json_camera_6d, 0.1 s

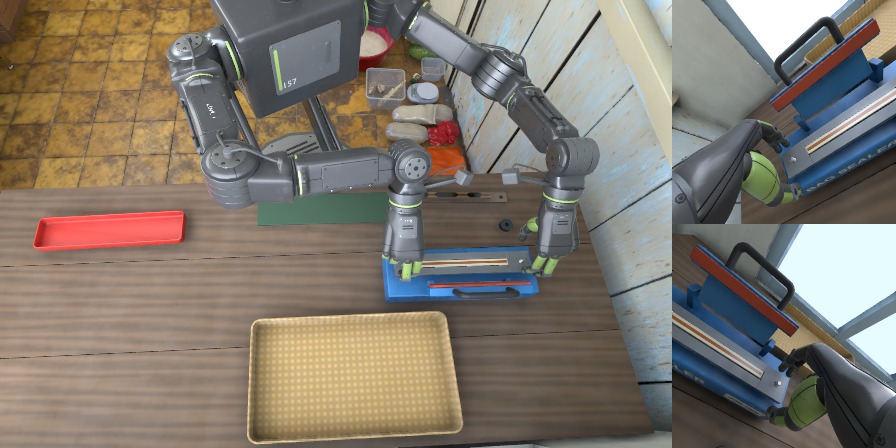R 141 67 816, -1 41 91, 3 91 -41, 52, tips 15 13 124, 24 80 126, 6 80 125, -10 42 59, -22 41 53. L 396 60 822, -1 41 91, -4 -91 41, 54, tips 15 -11 125, 24 -81 126, 6 -80 126, -10 -42 58, -22 -40 54. Base. Camera 869, 1 -40 -92
{"right": {"position": [0.141, 0.067, 0.816], "rotation": [0.999, -0.028, 0.020, 0.034, 0.913, -0.406], "gripper": 0.052, "thumb": [0.015, 0.013, 0.124], "index": [0.024, 0.080, 0.126], "middle": [0.006, 0.080, 0.125], "ring": [-0.010, 0.042, 0.059], "little": [-0.022, 0.041, 0.053]}, "left": {"position": [0.396, 0.060, 0.822], "rotation": [-0.999, 0.034, -0.025, -0.041, -0.911, 0.410], "gripper": 0.054, "thumb": [0.015, -0.011, 0.125], "index": [0.024, -0.081, 0.126], "middle": [0.006, -0.080, 0.126], "ring": [-0.010, -0.042, 0.058], "little": [-0.022, -0.040, 0.054]}, "base": [0.000, 0.000, 0.000]}

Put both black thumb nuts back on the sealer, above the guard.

{"right": {"position": [0.147, 0.021, 0.828], "rotation": [0.999, -0.028, 0.022, 0.034, 0.913, -0.407], "gripper": 0.052, "thumb": [0.015, 0.013, 0.124], "index": [0.024, 0.080, 0.126], "middle": [0.006, 0.080, 0.125], "ring": [-0.010, 0.042, 0.063], "little": [-0.022, 0.040, 0.056]}, "left": {"position": [0.400, 0.014, 0.835], "rotation": [-0.999, 0.034, -0.027, -0.042, -0.912, 0.409], "gripper": 0.052, "thumb": [0.015, -0.014, 0.125], "index": [0.024, -0.080, 0.126], "middle": [0.006, -0.080, 0.126], "ring": [-0.010, -0.042, 0.062], "little": [-0.022, -0.039, 0.056]}, "base": [0.000, 0.000, 0.000]}
